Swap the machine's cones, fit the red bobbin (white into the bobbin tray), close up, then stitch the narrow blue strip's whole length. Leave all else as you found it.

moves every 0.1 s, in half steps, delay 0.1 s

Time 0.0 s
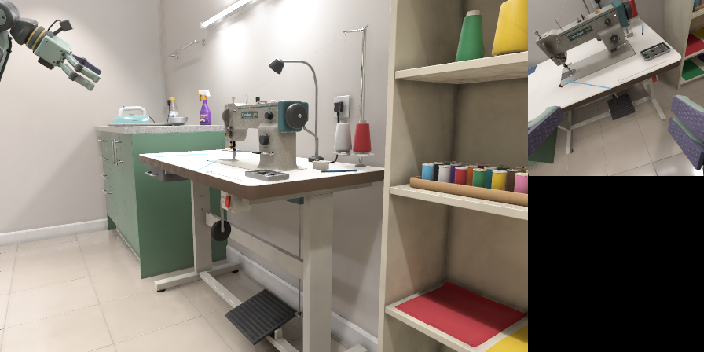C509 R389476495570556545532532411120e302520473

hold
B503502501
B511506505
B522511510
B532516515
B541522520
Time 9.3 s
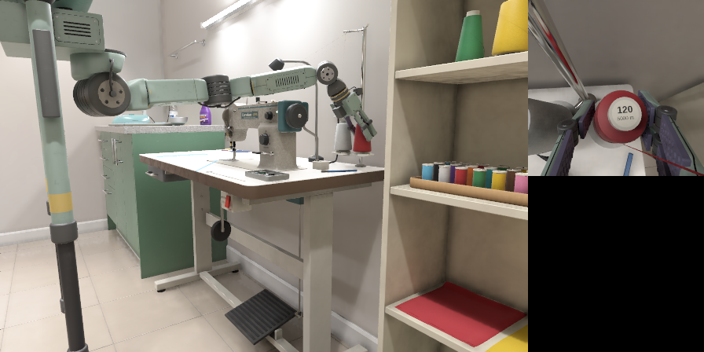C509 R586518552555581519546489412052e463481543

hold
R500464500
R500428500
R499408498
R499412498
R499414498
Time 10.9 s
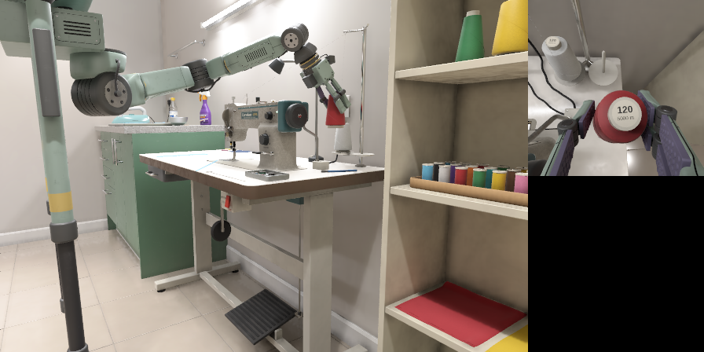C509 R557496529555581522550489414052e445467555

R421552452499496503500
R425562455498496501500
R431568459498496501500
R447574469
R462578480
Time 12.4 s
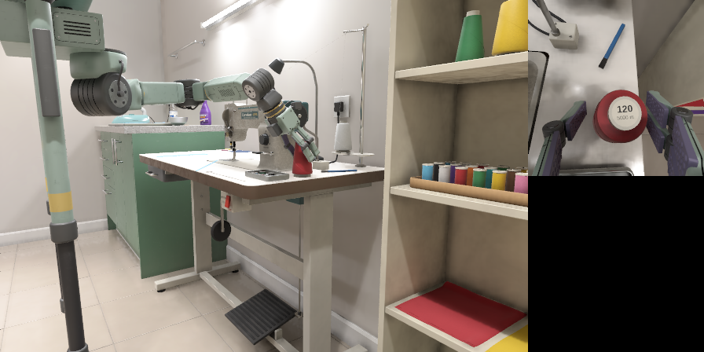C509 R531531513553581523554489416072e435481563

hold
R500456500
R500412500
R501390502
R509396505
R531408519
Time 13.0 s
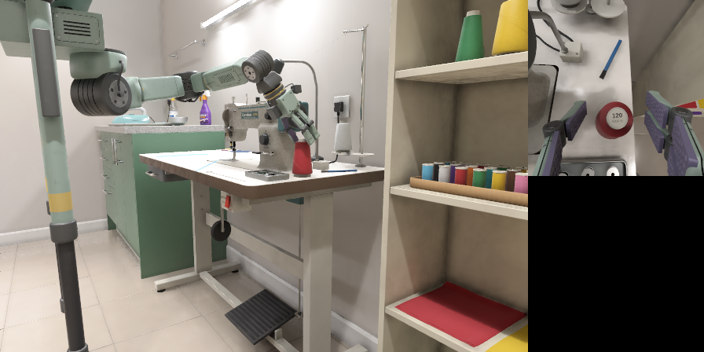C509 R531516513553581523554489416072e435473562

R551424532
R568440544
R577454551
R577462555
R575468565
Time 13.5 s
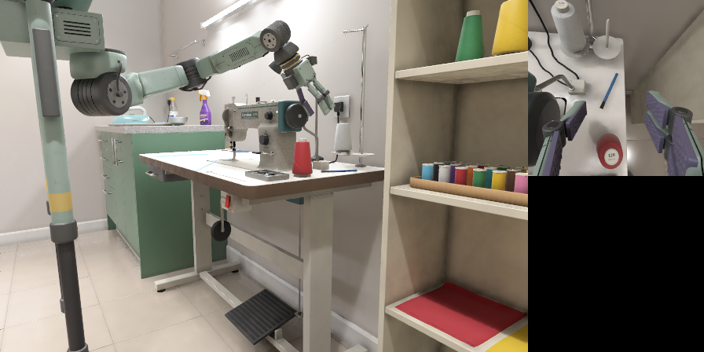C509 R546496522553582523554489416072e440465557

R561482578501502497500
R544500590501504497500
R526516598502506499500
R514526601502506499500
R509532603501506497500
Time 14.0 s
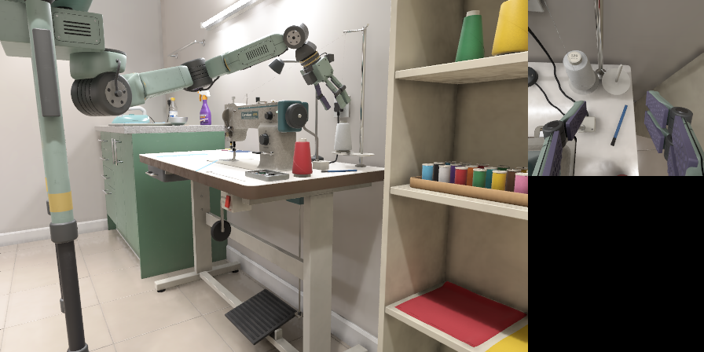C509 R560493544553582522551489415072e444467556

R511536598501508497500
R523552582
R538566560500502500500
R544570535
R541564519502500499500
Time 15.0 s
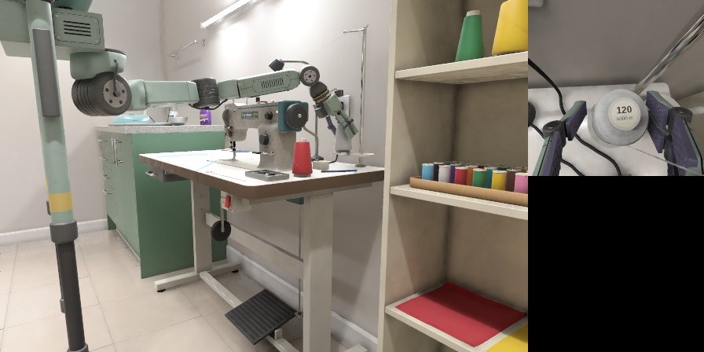C509 R574518571555582519547489412072e451482553

R500498500500500500472
hold
hold
hold
hold
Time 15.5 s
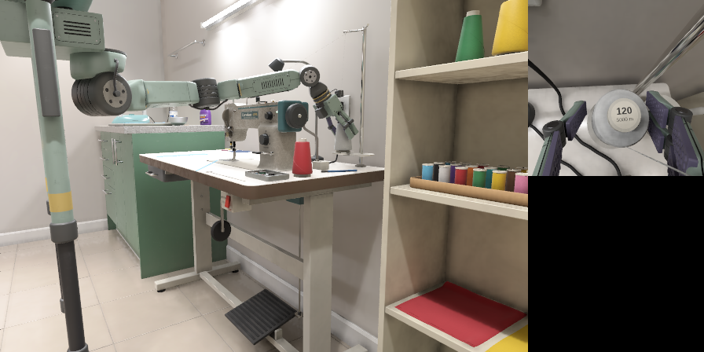C509 R574518571555581519547489412072e451482553

hold
hold
hold
hold
hold
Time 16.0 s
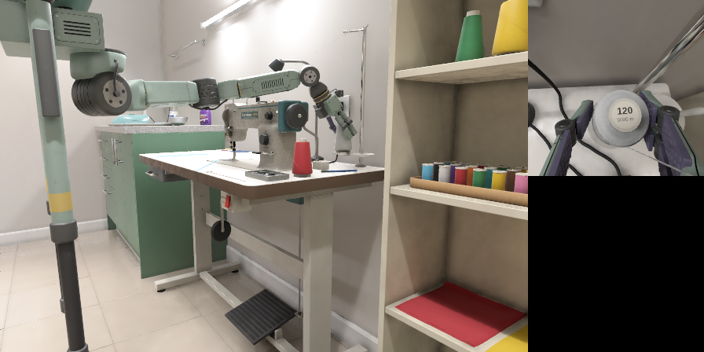C509 R574518571555581519547489412056e451482553

hold
hold
hold
hold
hold
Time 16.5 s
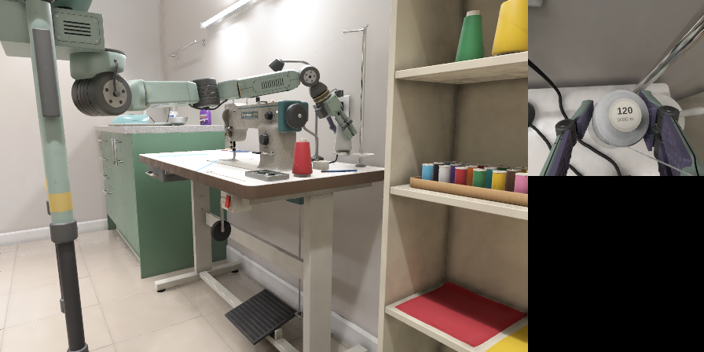C509 R574518571555581519547489412055e451482553

hold
R500462500
R500426500
R499406498
R499410498
R502414495
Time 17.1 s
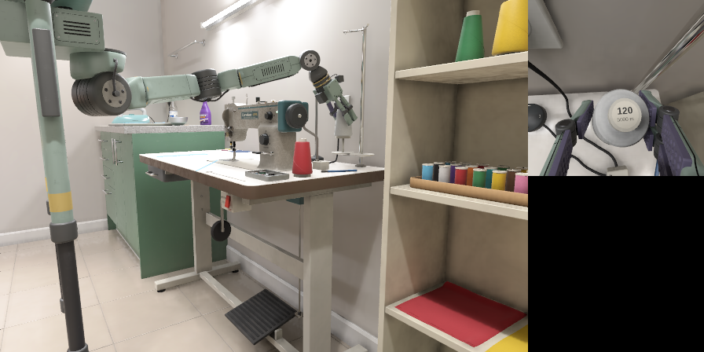C509 R574503571555581519547489412055e453475551

R508420488
R524450465
R540482438
R548498426
R545504429
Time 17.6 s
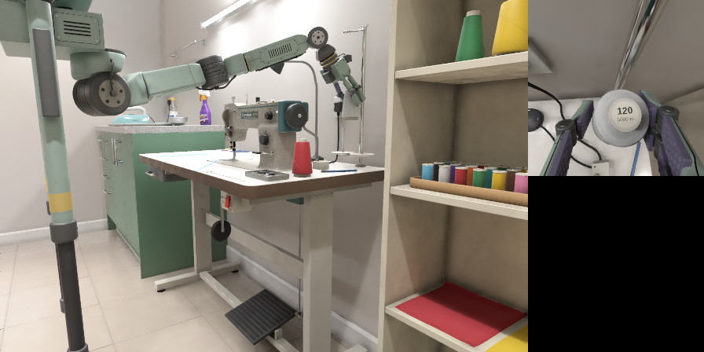C509 R580489561555582519547489412055e460466543

R531532451
R518564472
R507582492
R502586499e493554523
R498580501e492550521
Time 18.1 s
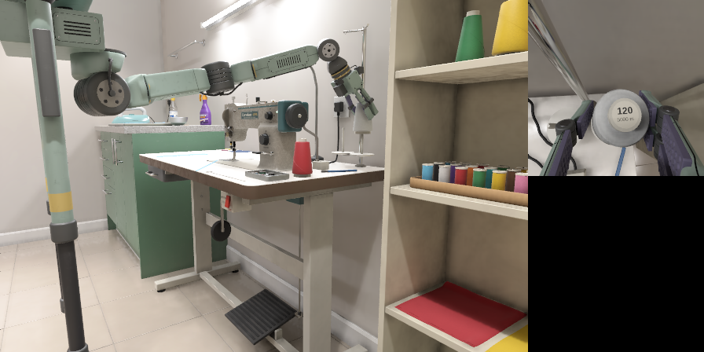C509 R586503552555581520547490412055e465471539

R500570500
R498552501
R500534500500500500517
R500514500
hold
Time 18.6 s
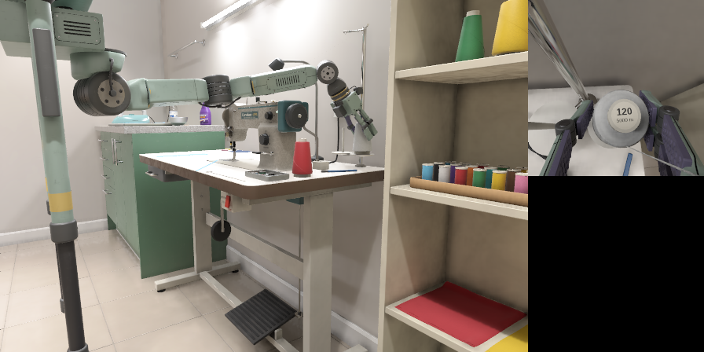C509 R587518552555581519547489412058e463481542

hold
hold
hold
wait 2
R477466493
R451432483
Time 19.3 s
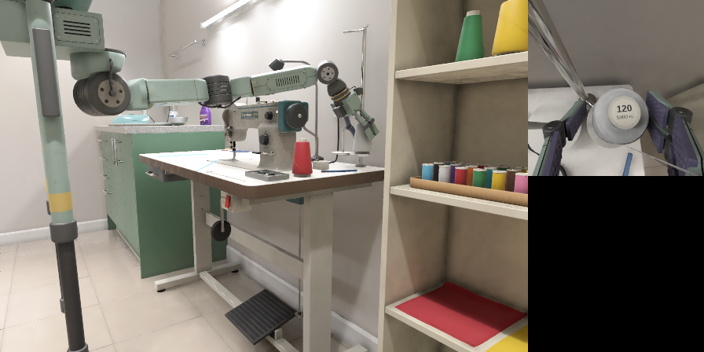C509 R586517552555581519547489412072e463481542

R438422475
R436430465
R432450451498498501500
R428466438498496501500
R428474432501496502500
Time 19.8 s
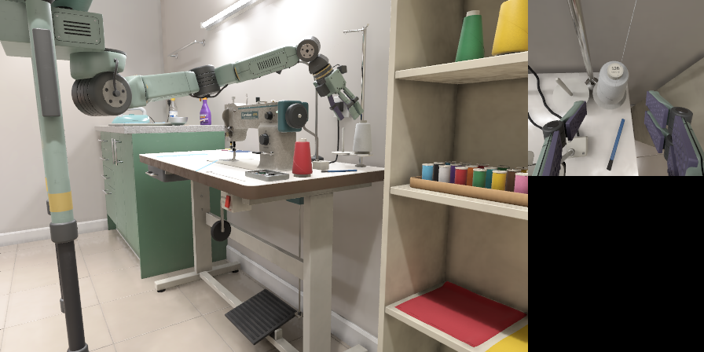C509 R569500542555581520548489413072e451472552

R428480432501496502500
R426488432499496503500
R421500437499496503500
R417514443499496503500
R415526448498496501500
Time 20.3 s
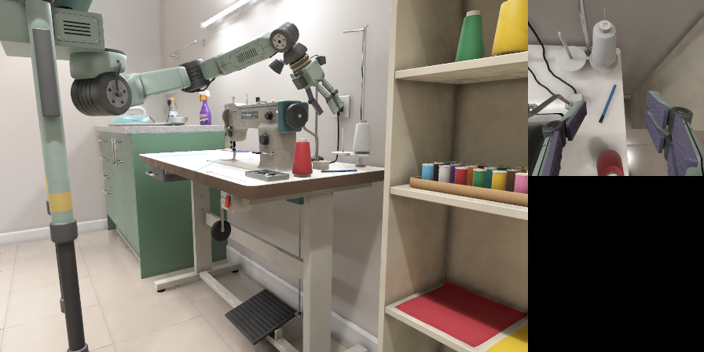C509 R549497524554581522551489415072e442467557

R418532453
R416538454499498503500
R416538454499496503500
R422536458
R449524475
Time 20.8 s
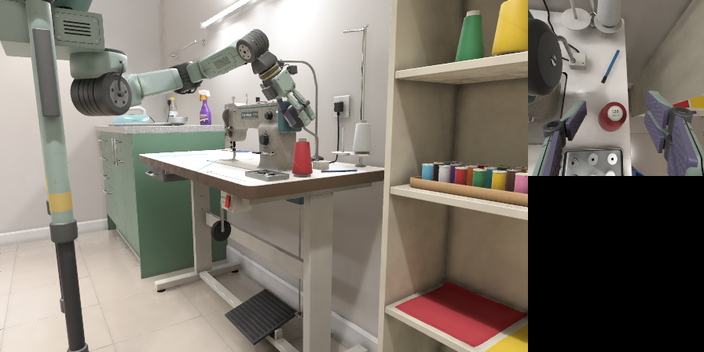C509 R526506511554581523553489416072e433468562

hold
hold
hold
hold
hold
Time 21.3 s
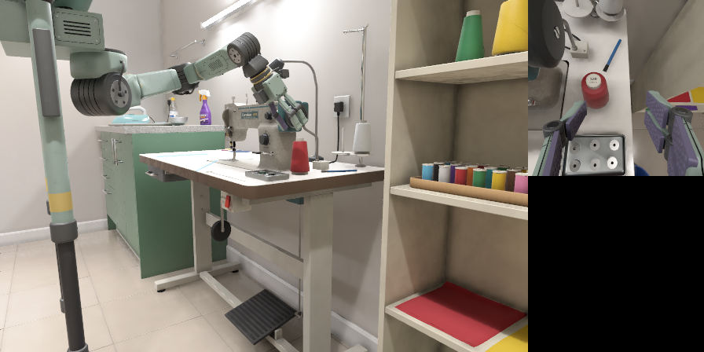C509 R522508509553581523554489416072e431468563

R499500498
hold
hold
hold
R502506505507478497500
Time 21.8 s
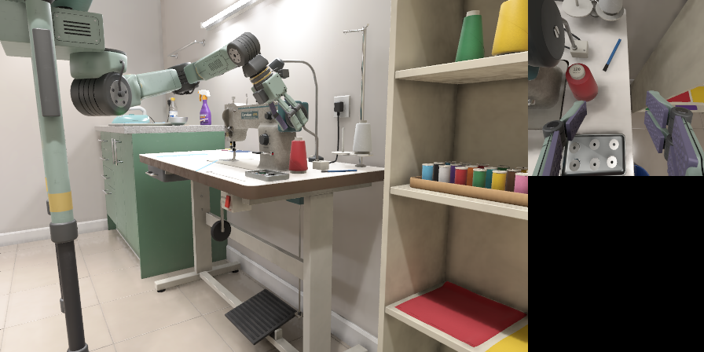C509 R522508509553581523554489416072e431468563

R505512511514456492500
R508514512515450489500
R507512515515450489500
R505510515516450491500
R504512514516450491500e562478448
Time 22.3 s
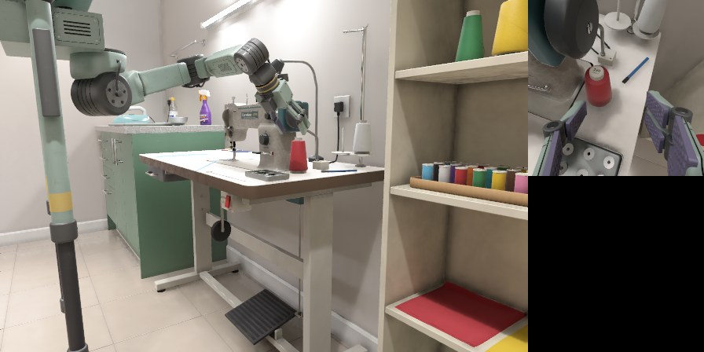C509 R523511512544573552581492442072e442463555

R505516515516450491500e558474443
R505520522516452491500e553484448
R509536535512460492500e536486462
R515554553508470494500e520502482
R515556557505486496500e502516505
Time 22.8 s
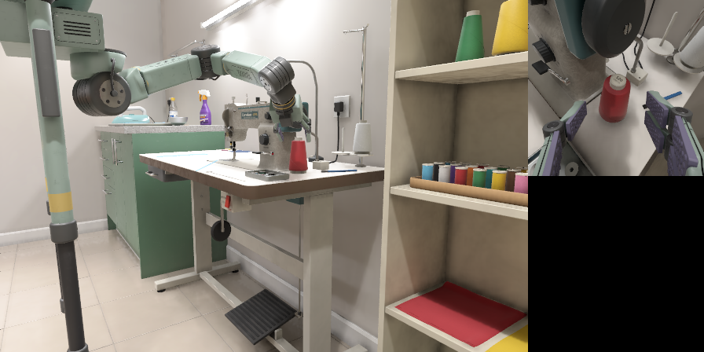C509 R525518519522562575597490480072e457458542

R514554555e491524519
R511544550
R510534542498502501470
R506518524
hold
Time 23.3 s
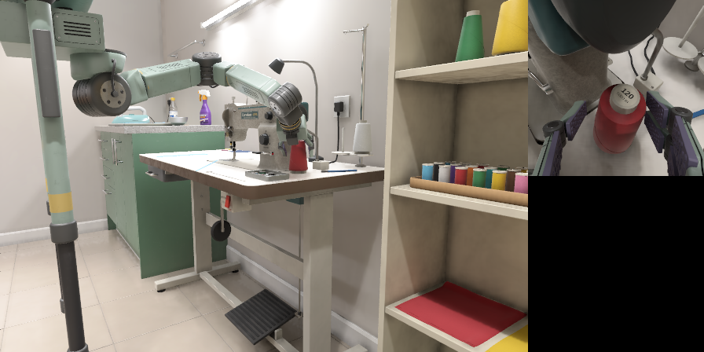C509 R529530533520561577598489483071e456463545

hold
hold
hold
hold
hold
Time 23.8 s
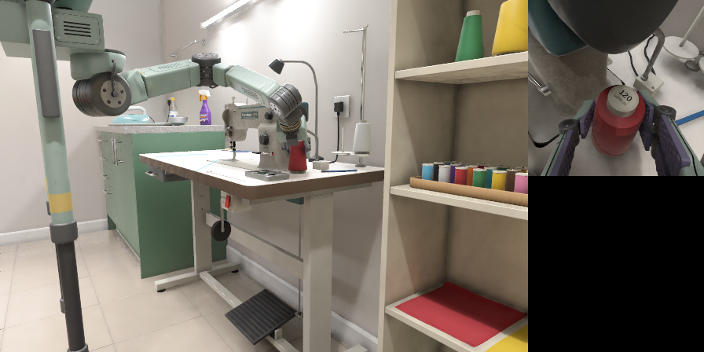C509 R529530533520561577598489483051e455463546

hold
hold
hold
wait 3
R514488478
R530472454
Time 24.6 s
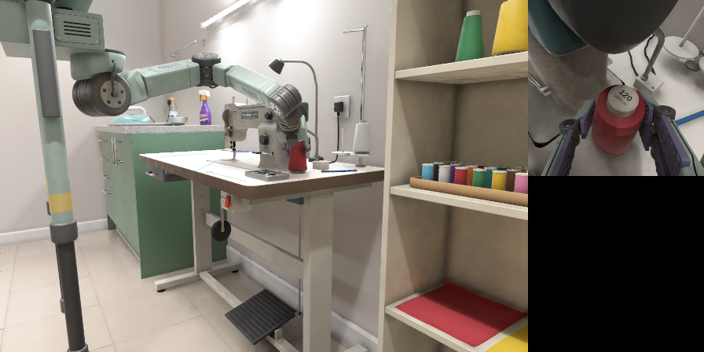C509 R529530533520561577598489483050e455463546

R546458440500502500500
R552448446500506500500
R549428472500512500500
R541410499502518499500
R538404516501520497500
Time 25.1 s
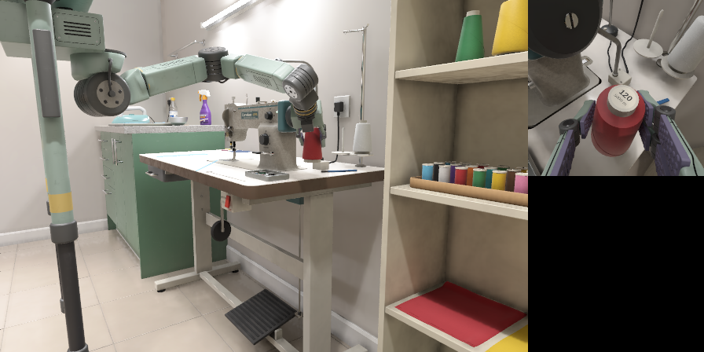C509 R540518521523561576597490479050e463459536

R537406519499520498500
R544408524500518500500e478476510
R548416533500516500500e490498511
R556436547502512499500
R564450564501508497500e506516504
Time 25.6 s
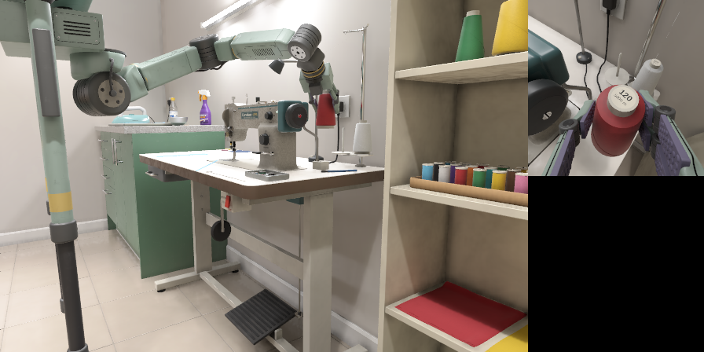C509 R552493527536562570592489462050e457451538

R567468571501504497500e516532502
R563484577
R552492582
R539500583
R527508584
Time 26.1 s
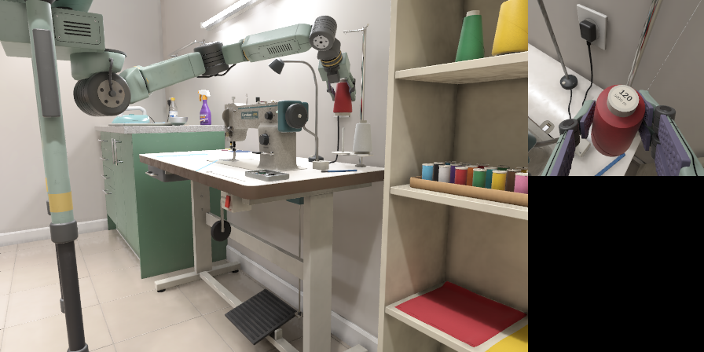C509 R568485546538562569591489460050e461457537

R518514584
R511518583
R510524577
R507550550
R503574521
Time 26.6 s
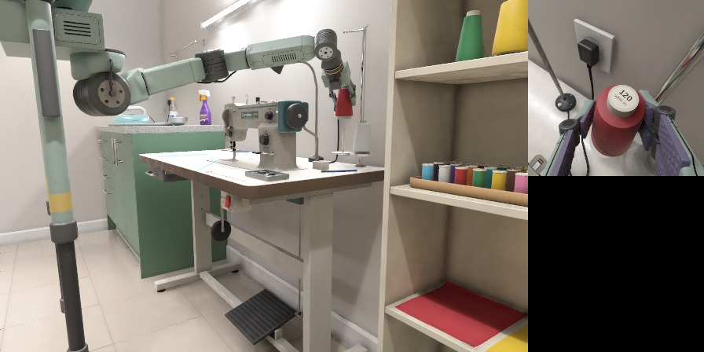C509 R573488569538561569591489459050e461461540

R501584506
R500582500
R499578498e503528507
R499570498e502518504
R500548500e501514502
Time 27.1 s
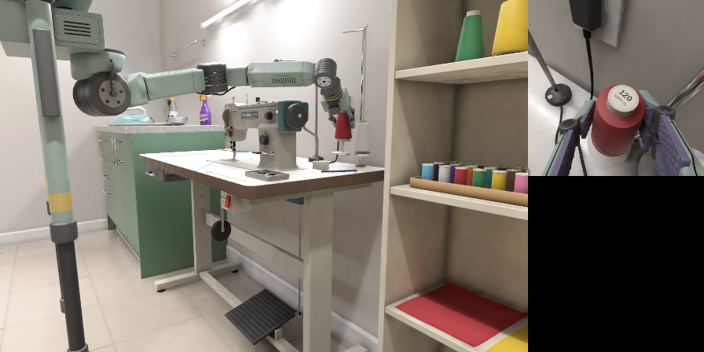C509 R573510572539561569591489459050e460471543

R499532498498500501522e503514501
R499514498
hold
hold
hold
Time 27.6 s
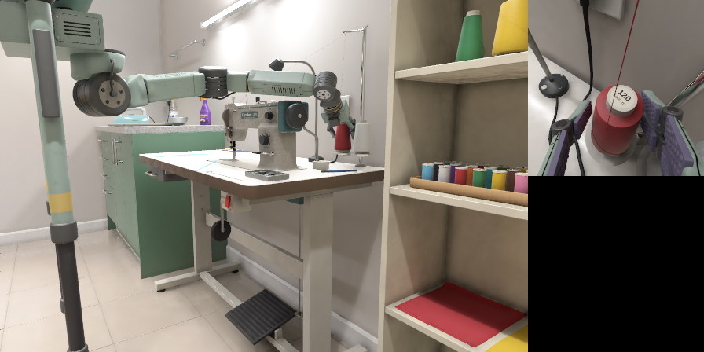C509 R573517572539561569591489459065e461473544

hold
hold
hold
R487468475
R473436451
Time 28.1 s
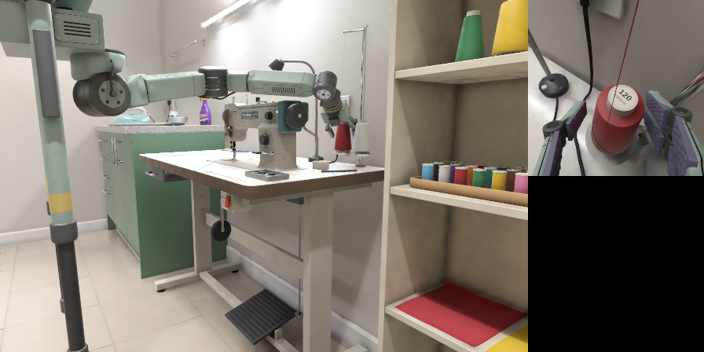C509 R573517571538561569591489459072e461473544

R467418440
R467424445501500502538
R467428456497508503500
R466430469494518507500
R467442491491526509500
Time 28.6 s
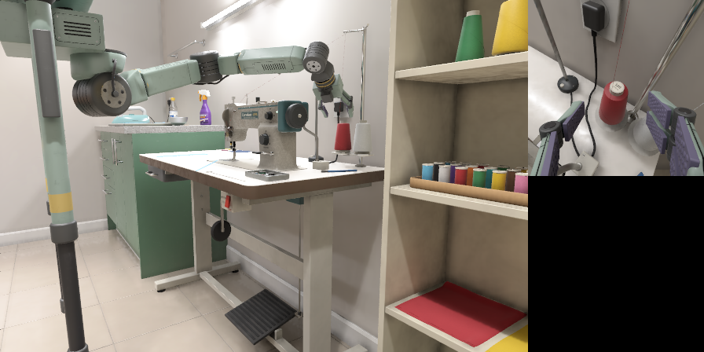C509 R564497557541562567589489455080e455461545

R473456503489530509500
R476466511490532511500
R479468512490532511500
R480468513489532509500
R481470515489532509500
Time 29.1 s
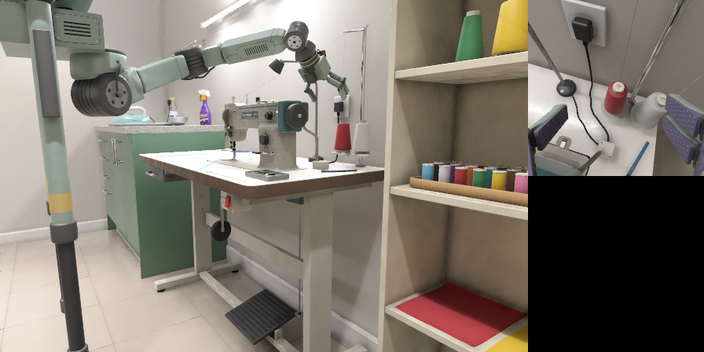C509 R557486558551572547573492433110e442456553

R481472515491532509500
R479470516491532509500
R478470514489532509500
R479472512489530509500
R488482508494518507500
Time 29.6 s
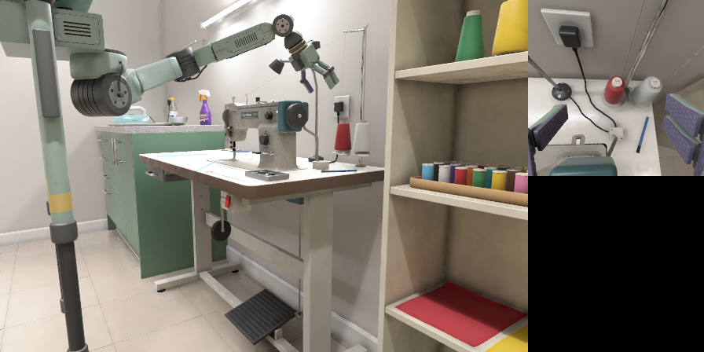C509 R552477562555580523551489415110e433457558

R497494503499506503500
hold
hold
hold
hold
R477486469513506501500
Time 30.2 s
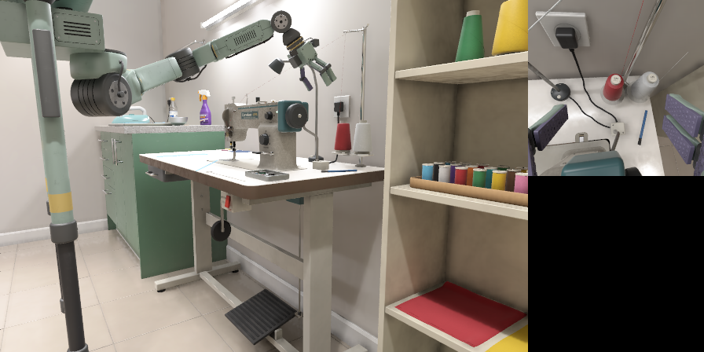C509 R551476563555581519546489412110e433457558

R453474438522512501500
R431476430518514501500e454498519
R418490438509514500500e446518526
R411500443502514499500e437518526
R409500444498512501500
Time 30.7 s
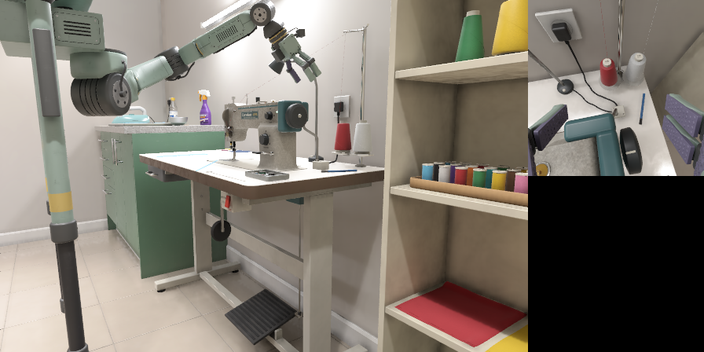C509 R535472548558578523536501407110e422456562

R406500441499514503500
R406504446499514503500
R402510452499516503500
R399516464499520503500
R400528481499524503500e405544514
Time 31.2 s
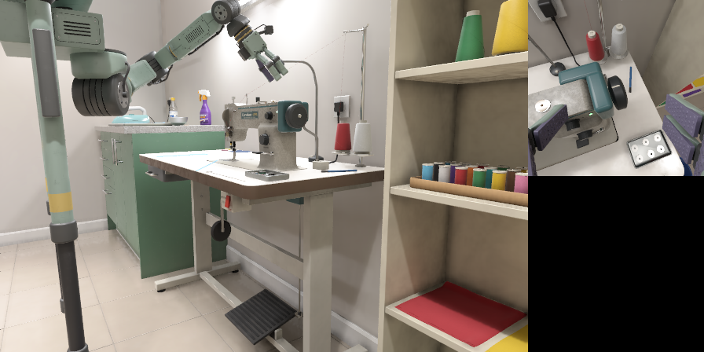C509 R509473533560578515523501403110e403459566

R403538499497526503500
R405546514496528502500
R406552525498530501500
R407552528499530503500
R414550528499528503500
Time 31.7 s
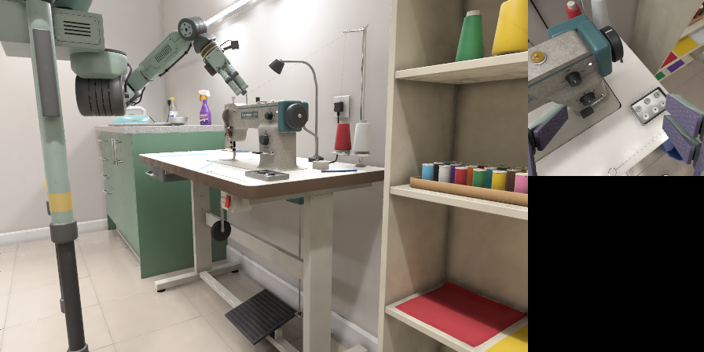C509 R483484535562578499498501400110e377479569

R448530517499518503500
R483510506
hold
hold
hold
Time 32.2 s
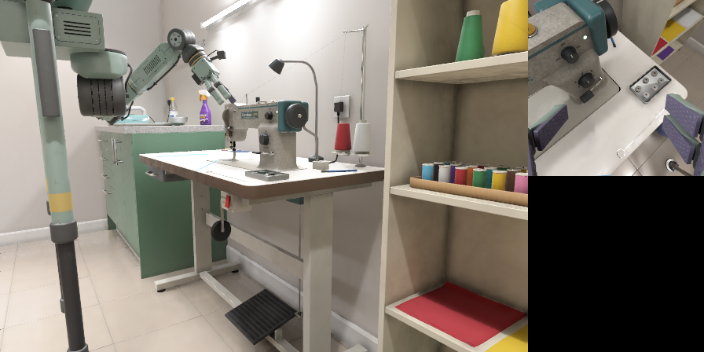C509 R474489538561579493487501401110e366492566

hold
hold
R499502503
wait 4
B499503500
B499507500
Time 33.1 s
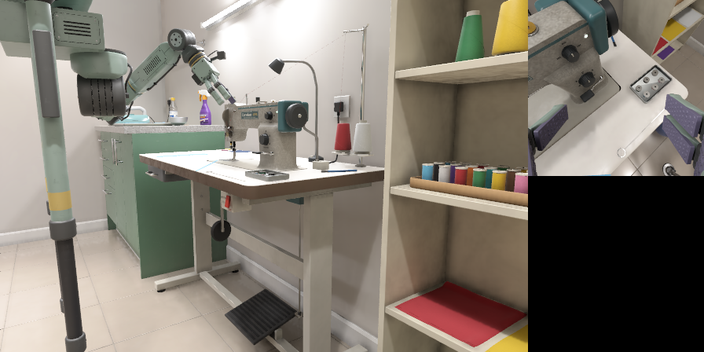C509 R474489538561579493487500401110e366492566

B500511500
B500515500
R500500500 B500518500
B500522500
B500524500
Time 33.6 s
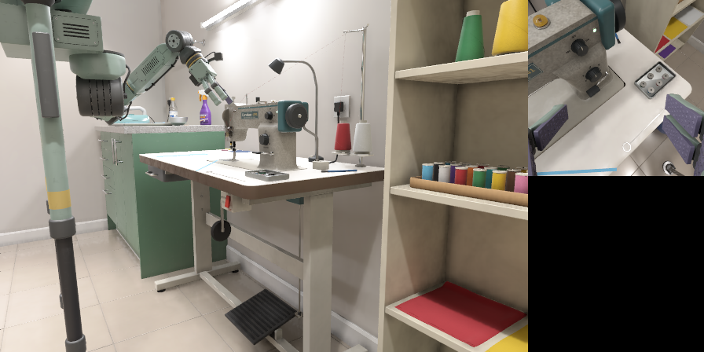C509 R470489544561579493487500401110e362492571

B499527499
B499530499
B499533500
B500536500
B500538500
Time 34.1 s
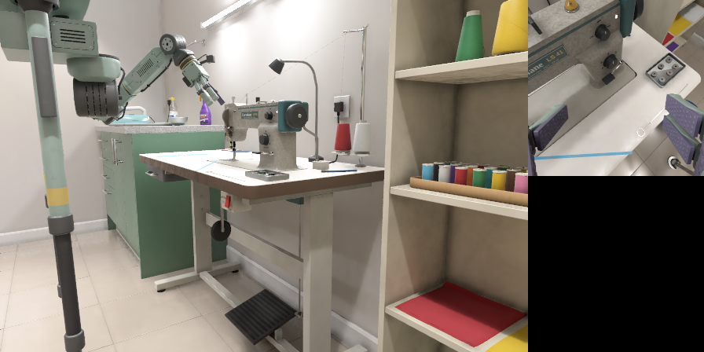C509 R462489556561579493487500401110e354492584

B500539500
B499540500
B499542499
B499543499
B499544500
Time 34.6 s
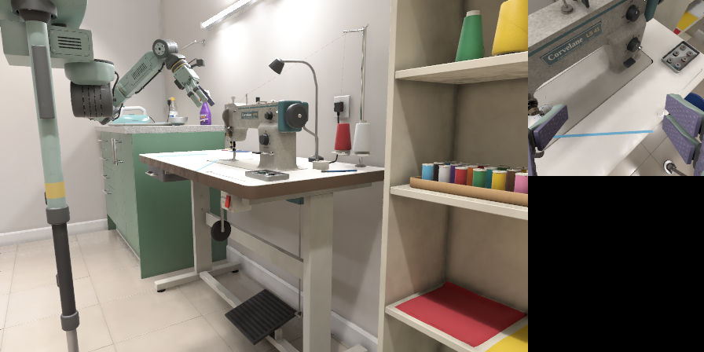C509 R449489574561579492487500401110e342492602

B499544500
B500544499
B500543499
B499543500
B499542500
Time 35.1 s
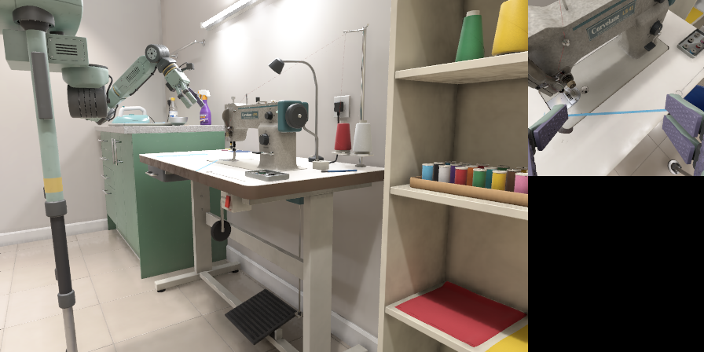C509 R436489594561579492487500401110e328492622

B499542500
B500541500
B500539499
B500537499
B499534500
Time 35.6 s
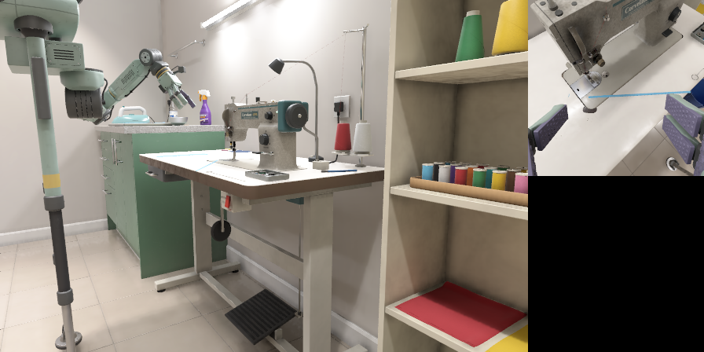C509 R424489613561579492487500401110e316492641

B499532500
B499529500
B500527500
B500523500
B500519500
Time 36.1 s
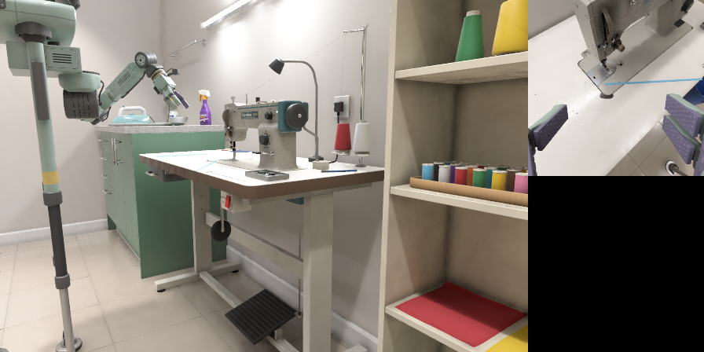C509 R414489627561579492487500401110e306492655

B500516500
B500513499
B499510499
B499506500
hold
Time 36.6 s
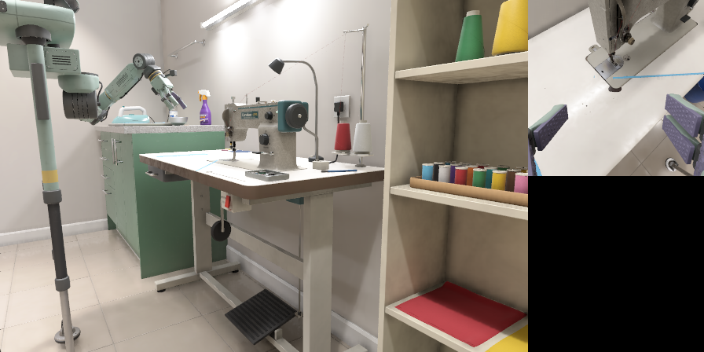C509 R410489633561579492487500401110e302492661

hold
R505504502498504501500
R525524513492520501500
R548546524484536503500
R561556528478544505500
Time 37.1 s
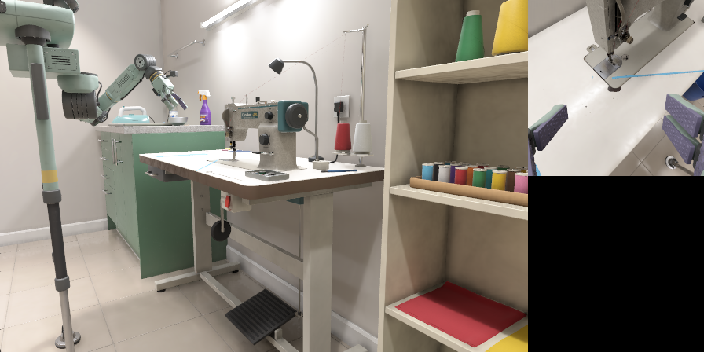C509 R412491635560579486480498402110e304495662

R561554528478544505500
R560556530480544505500
R560556530480544505500
R559556528480544505500
R558556527482542504500
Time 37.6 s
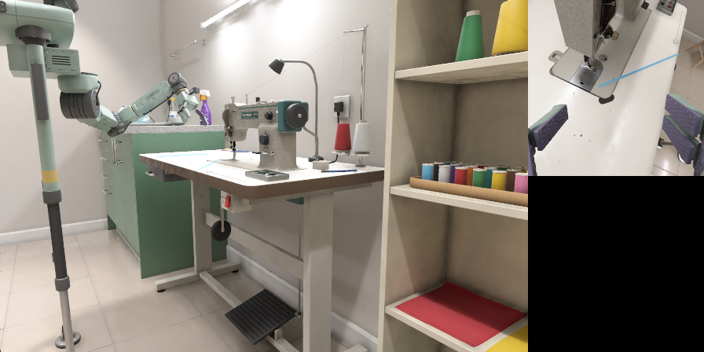C509 R428507643541575448442477422110e326507665

R555560515484540503500
R549560498486532504500
R535552480493518503500
R522546466498508501500
R512542459
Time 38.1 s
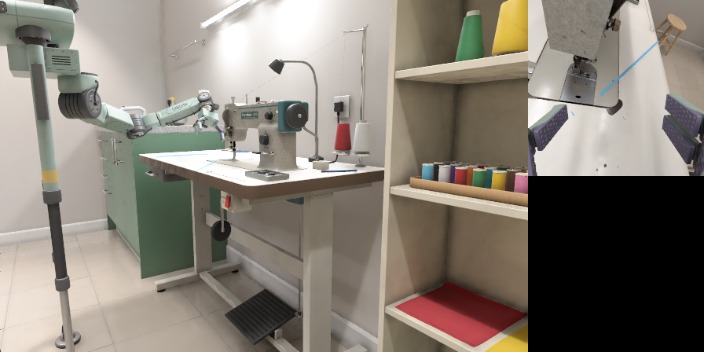C509 R441522644518566427422465448110e348511663

R510538458
R506524473
hold
R500500500
hold
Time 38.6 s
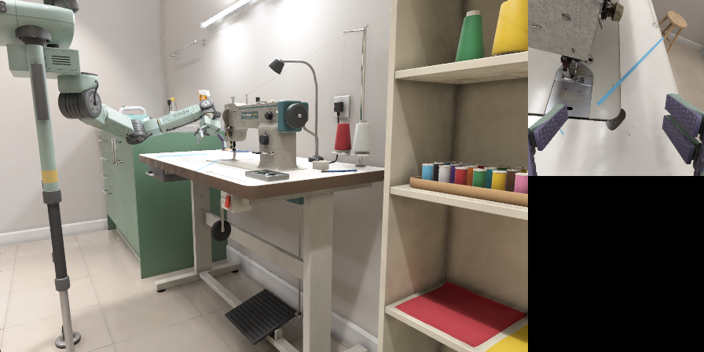C509 R444530637518566427422465449110e348516661

R503502497
R511516480
R520534462
R526542455
R522538462
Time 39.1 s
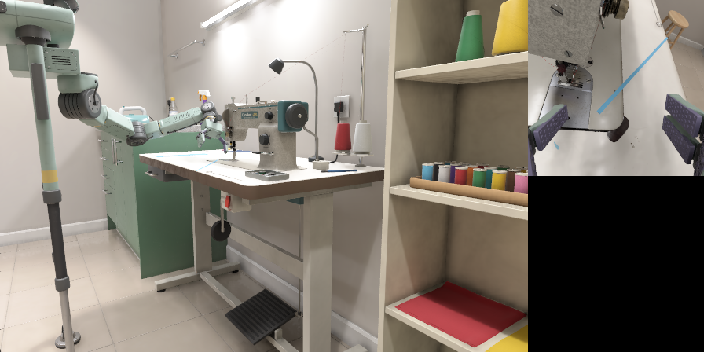C509 R447535631518566427422465449110e350518660

R513528479
R503522497
R489512516
R479508531
R475506537
